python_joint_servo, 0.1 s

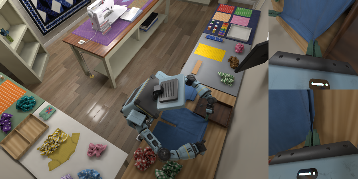R joints 118 30 -92 76 -87 83 -44, 609 -171 72, 1 9 -100, 100 -1 1, 3. L joints 99 45 -73 80 113 -60 -155, 614 179 70, 13 -71 -70, 1 70 -71, 3. Torso joints 373. Base. Camera 381 -668 1576, -34 46 -82, 86 50 -8
right.servo_j([2.064, 0.521, -1.612, 1.328, -1.518, 1.444, -0.763])
right.gripper.move(0.003)
left.servo_j([1.732, 0.788, -1.275, 1.398, 1.965, -1.051, -2.706])
left.gripper.move(0.003)
torso.move(0.373)
base.move(0.000, 0.000, 0.000)

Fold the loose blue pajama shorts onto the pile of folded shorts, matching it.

right.servo_j([2.064, 0.520, -1.612, 1.326, -1.518, 1.446, -0.764])
right.gripper.move(0.002)
left.servo_j([1.733, 0.789, -1.276, 1.398, 1.964, -1.051, -2.704])
left.gripper.move(0.000)
